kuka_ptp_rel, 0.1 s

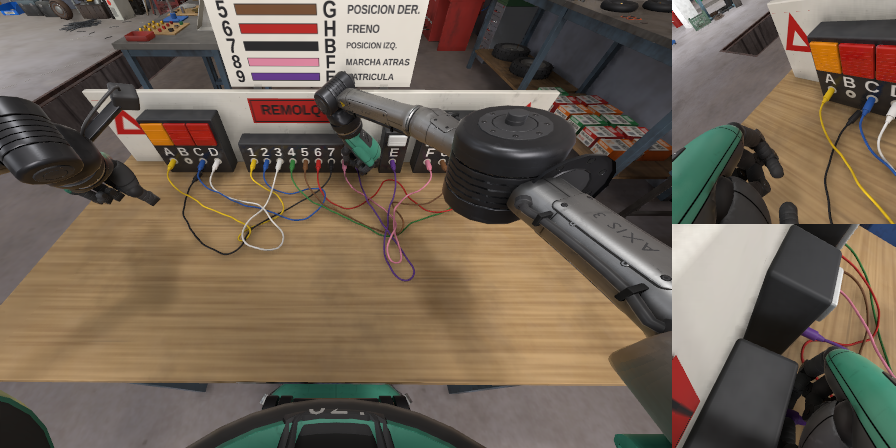R joints 91 -5 -98 32 -107 92 -40, 644 -55 32, 19 23 -95, -13 -96 -26, 0, tips 14 36 105, 19 57 108, 6 45 63, -10 43 56, -22 42 51. L joints 128 87 -124 133 -130 84 -69, 443 354 131, 21 -13 -97, -54 -84 0, 13, tips 17 -27 106, 18 -67 108, 6 -44 74, -10 -41 66, -22 -39 59. Torso joints 255. Base. Head 0 46. Camera 126 0 451, 61 0 -79, 0 -100 0

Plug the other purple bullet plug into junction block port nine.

R: PTP_REL {A1 0.12, A2 0.58, A3 0.03, A4 1.06, A5 0.02, A6 0.16, A7 0.44}
R: GRIP(0.3)
R: SET_thumb({thumb_x -1.3, thumb_y -3.2, thumb_z 1.6})
R: SET_index({index_x -0.5, index_y 3.4, index_z 1.5})
L: PTP_REL {A1 -2.41, A2 -5.29, A3 0.09, A4 -3.93, A5 1.55, A6 2.19, A7 7.77}
L: GRIP(13.4)
SET_base({forward 0.3, left 0.0, turn_left 0.01})
